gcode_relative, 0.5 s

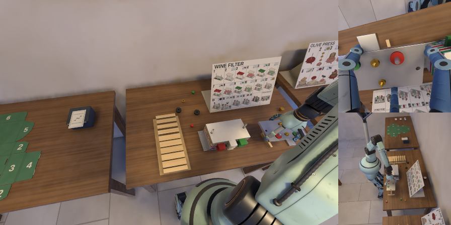R 246 -383 127, 0 0 -100, 68 73 0, 132, tips 0 -77 148, 62 36 147, -63 36 148. Base. Head -10 56. Camera 39 197 754, 55 -10 -83, -17 -98 0

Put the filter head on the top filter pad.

G91 G1 X17.5 Y87.1 Z50.4 A0.3 B-0.3 C-3.8 S117.0
M100 (index) 1.1 -1.4 0.0
M100 (middle) -1.2 -0.3 0.0
